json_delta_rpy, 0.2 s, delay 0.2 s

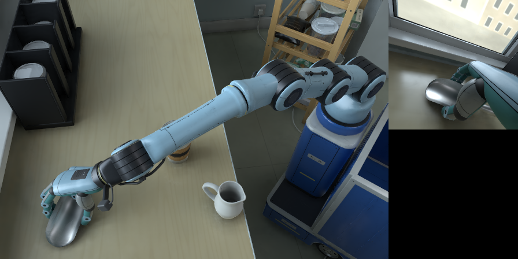R 656 976 30, 7 36 -93, 88 41 23, 64, tips 18 13 148, 28 96 149, 7 93 149, -12 48 75, -25 47 68. Camera 183 1082 873, 36 -49 -79, -80 -60 1

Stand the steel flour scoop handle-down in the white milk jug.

{"arm": {"position": {"x": -0.1, "y": -1.0, "z": 2.8}, "grip": 0.43, "ring": {"ring_x": 0.1, "ring_y": 1.0, "ring_z": -2.1}, "little": {"little_x": -0.7, "little_y": -0.2, "little_z": -2.0}}}
